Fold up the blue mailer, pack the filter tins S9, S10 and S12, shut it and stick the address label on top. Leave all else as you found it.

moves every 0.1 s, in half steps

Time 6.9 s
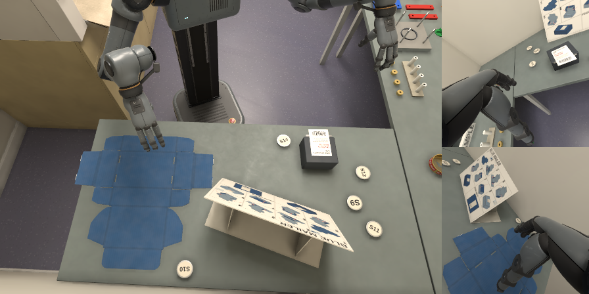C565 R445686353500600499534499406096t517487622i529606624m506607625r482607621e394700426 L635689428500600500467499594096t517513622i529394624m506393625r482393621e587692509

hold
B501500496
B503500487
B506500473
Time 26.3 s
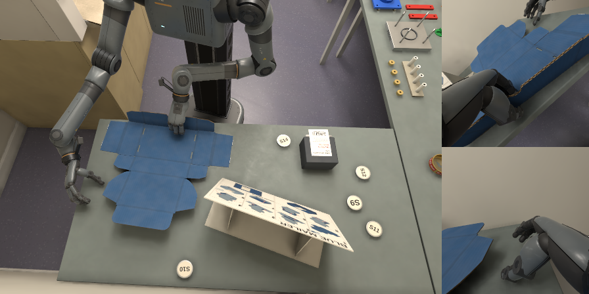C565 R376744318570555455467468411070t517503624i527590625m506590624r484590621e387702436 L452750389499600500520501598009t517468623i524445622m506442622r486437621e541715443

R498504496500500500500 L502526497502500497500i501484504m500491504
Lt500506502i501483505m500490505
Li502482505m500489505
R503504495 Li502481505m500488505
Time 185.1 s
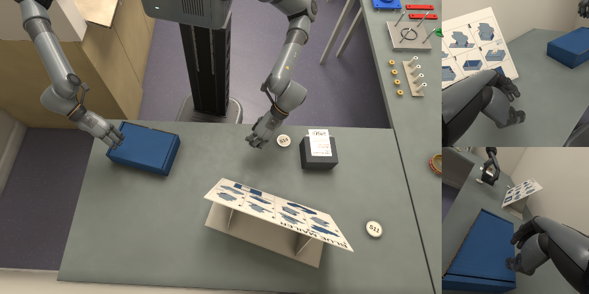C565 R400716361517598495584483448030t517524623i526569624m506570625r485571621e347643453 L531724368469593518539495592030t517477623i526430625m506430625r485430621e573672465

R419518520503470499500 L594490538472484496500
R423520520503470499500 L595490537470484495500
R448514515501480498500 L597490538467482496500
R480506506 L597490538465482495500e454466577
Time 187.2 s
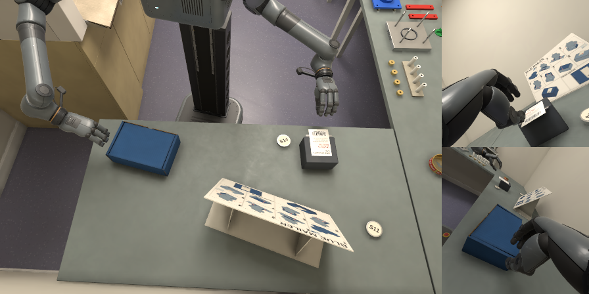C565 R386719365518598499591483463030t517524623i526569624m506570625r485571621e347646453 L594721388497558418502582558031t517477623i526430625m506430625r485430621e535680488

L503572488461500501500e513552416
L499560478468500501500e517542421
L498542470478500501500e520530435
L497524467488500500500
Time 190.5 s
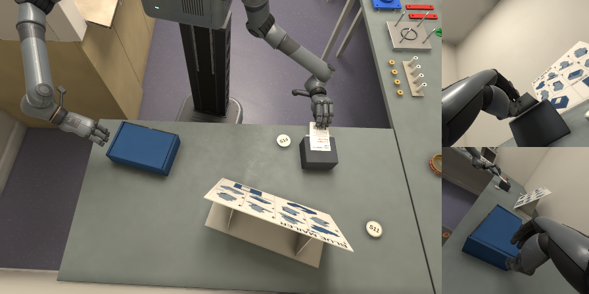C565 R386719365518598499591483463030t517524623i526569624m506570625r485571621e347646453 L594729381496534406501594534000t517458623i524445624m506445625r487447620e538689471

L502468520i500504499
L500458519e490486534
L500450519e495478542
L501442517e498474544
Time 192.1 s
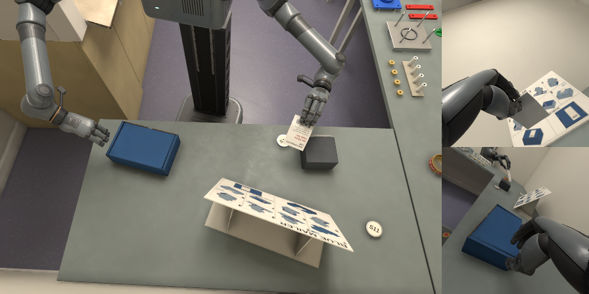C565 R386719364518598499591483463030t517524623i526569624m506570625r485571621e347646453 L569704369461549422523587543000t517459623i524445624m506445625r487447620e549677485

L407484453510530495500
L404488458508522495500e525496487
L398492464506514499500e510498495
L395496471e496502500
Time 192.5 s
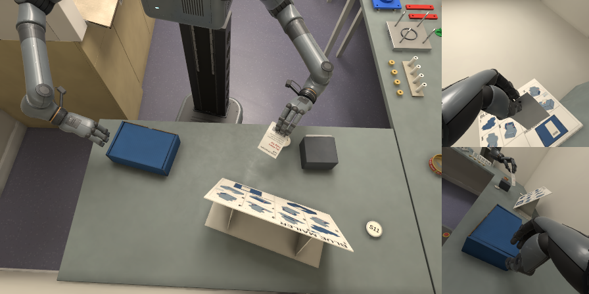C565 R386719364518598499591483463030t517524623i526569624m506570625r485571621e347645453 L547702360451554432531584544000t517459623i524445624m506445625r487447620e555676482

L391498474e483506504
L386498478e482508503
L384498481498498499500e483510501
L385500484e484510499
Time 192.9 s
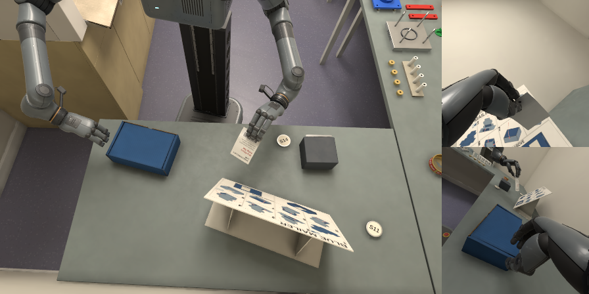C565 R386719364518598499591483463030t517524623i526569624m506570625r485571621e347646453 L522702355452554431531584544000t517459623i524445624m506445625r487447620e551678483

L384498486499496502500e487510494
L384498486499496502500
L383500490500496500500
L384500493500496500500
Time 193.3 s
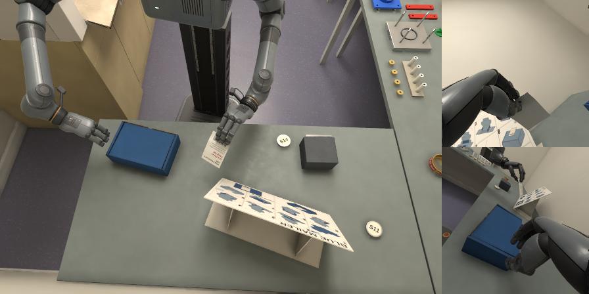C565 R386719364518598499591483463030t517524623i526569624m506570625r485571621e347646453 L496702352454553429529585545000t517459623i524445624m506445625r487447620e549681480

L384500493497496501500e497520467
L383500494497494501500e502524456
L383502497499494502500e506526445
L384502500499494502500e494528442
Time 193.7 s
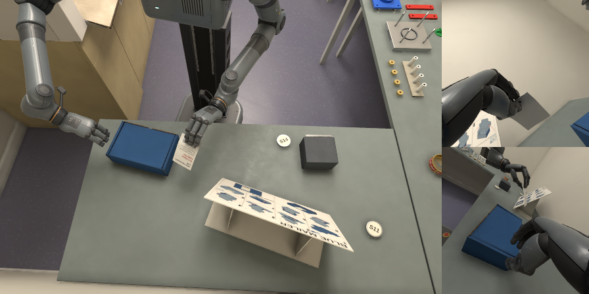C565 R386719364518598499591483463030t517524623i526569624m506570625r485571621e347646453 L470703350456551426526586544000t517459623i524445624m506445625r487447620e548686471

L384504504497494501500e458532457
L383504506497492501500e446532459
L380502509497492501500e461530435
L383502513497492501500e471526415
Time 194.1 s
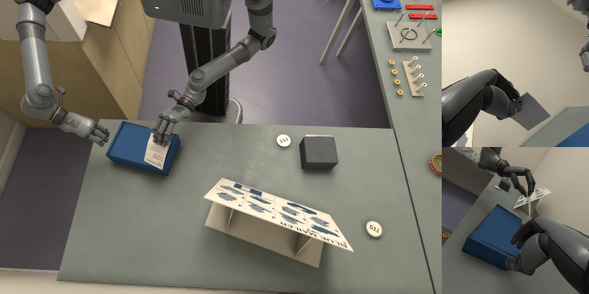C565 R386719365518598499591483463030t517524623i526569624m506570625r485571621e347646453 L444703352461549422523587544000t517459623i524445624m506445625r487447620e539693459

L392508521496488502500t502495499e466522412
L403510531493486503500e457516418
L425516552491486504500e457508449
L448522571487484506500e455504486
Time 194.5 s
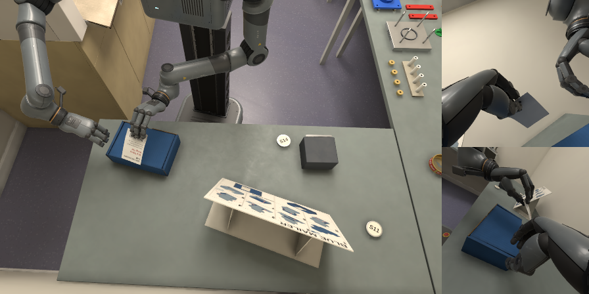C565 R386719364518598499591483463030t517524623i526569624m506570625r485571621e347645453 L426705358467545417517589541000t517459623i524445624m506445625r487447620e530697443

L463526581484482506500e450502508
L472522577482482505500e449500513
L486514548489488502500
L496506514
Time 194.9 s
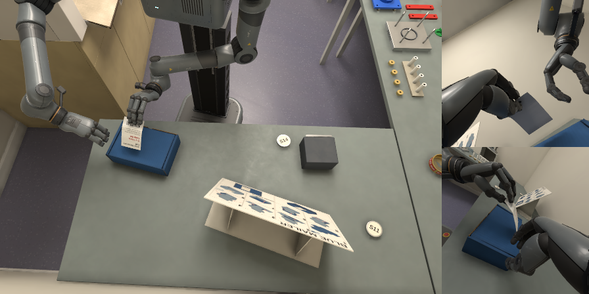C565 R386719365518598499591483463030t517524623i526569624m506570625r485571621e347645453 L420709373476534409509594533000t517459623i524445624m506445625r487447620e521697444

L501502498
hold
hold
hold
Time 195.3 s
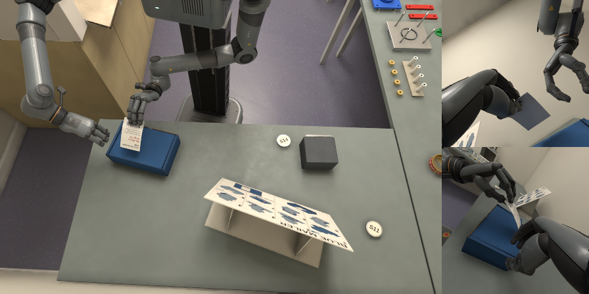C565 R386719364518598499591483463030t517524623i526569624m506570625r485571621e347645453 L420710373476534409509594533000t517459623i524445624m506445625r487447620e521697445

L499522494
L499544490499502502500
L500546493
R506500499501500503500 L500540500
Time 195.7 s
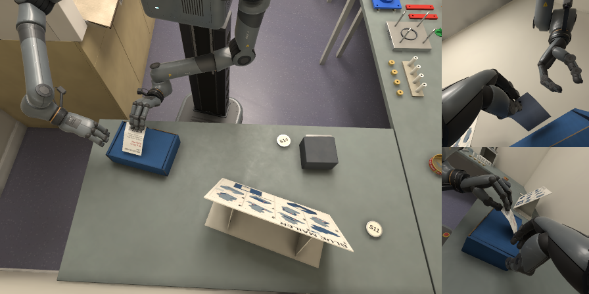C565 R386719364518598499591483463030t517524623i526569624m506570625r485571621e347645453 L419718372475533409509594532000t517459623i524445624m506445625r487447620e519697442

R528500494504500512500 L503536507
R552502488509500520500 L504532509
R566502485508500521500 L504528509t501494498i500505498m500503499
R568504486506500520500 L503526507503500499500
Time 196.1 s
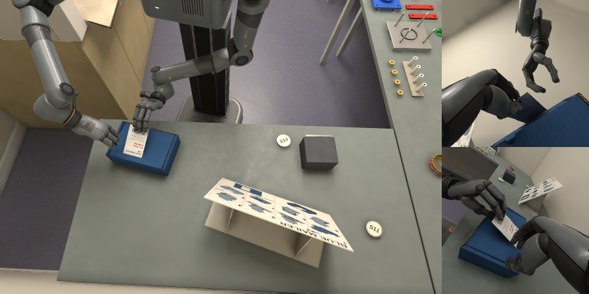C565 R397720362504600504593498462030t517524623i526569624m506570625r485571621e348645448 L420725374475534409509594533000t517459623i524445624m506445625r487447620e517697442

R565508487505500515500 L501524506506500499500
R561510489504500509500e514506464 L501520506507500497500
R553512491501500506500 L501512503506500499500
R545516493
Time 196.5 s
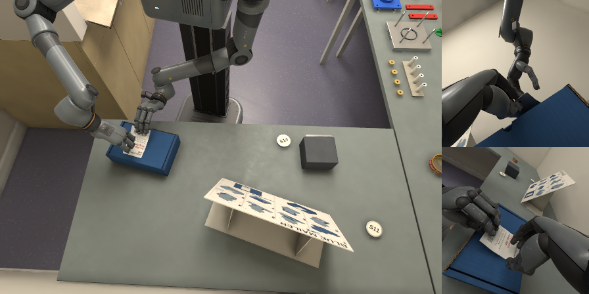C565 R409722360498600507593505462030t517524623i526569624m506570625r485571621e351646440 L420729374476537411509593536000t517459623i524446624m506445625r487447620e516697443

R535522496
R527526495 Lt501496498i500503499m500502499
R515528498 L498498499503500499500t500498500i500501500m500501500
R506528502 L499494494507500497500t500501500i500499500m500499500r500499500
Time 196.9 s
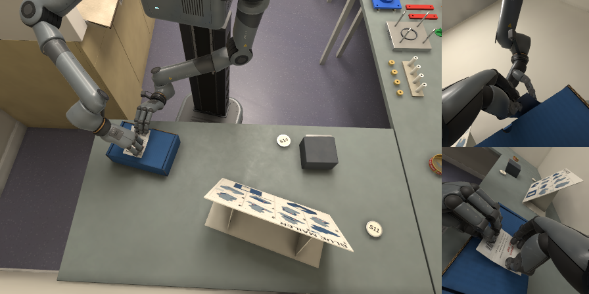C565 R414728359498600507593505462030t517524623i526569624m506570625r485571621e354650438 L420728374476539411510592538000t517459623i524445624m506445625r487447620e516697443

R502526501 L498492492508500498500t500501500i500499500m500498500r500498500e509500501
R500522500 L500494493508500498500t500502500i500498500m500497500r500497500e507500500
R499518502 Lt501501499i500497500m500497500r500497500
Ri500503501m500502501 L498498499t501504499i501494500m500494500r499494500
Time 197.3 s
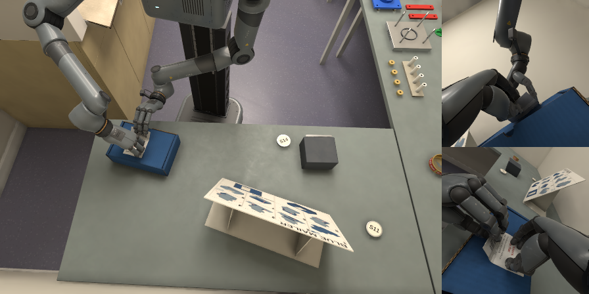C565 R415730359498600506593504462028t517523623i525567624m506568623r485570621e355652437 L420728373476543413511590542006t517465624i524443624m506442625r487443620e518697443

Rt499501500i500504501m500503501 Lt500505499i501494500m500494500r499493500
Rm500503502 Lt500505499
R496516502i500505501m500504502 Lt500503499r500497501
L498500499506500499500
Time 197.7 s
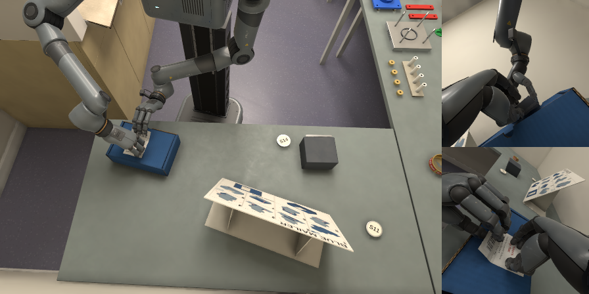C565 R415730359498600505593504462028t517523623i525568624m506568623r485570621e355652438 L420727373476544413511590542019t517472623i525437624m506437625r486437621e518697443

Ri500506501m500505503 L497502493527500491500
L496502491549500486500t500498500
L500498496555500485500e502494553
Ri500506501m500506503 L502498504549500486500t500498500e505496527
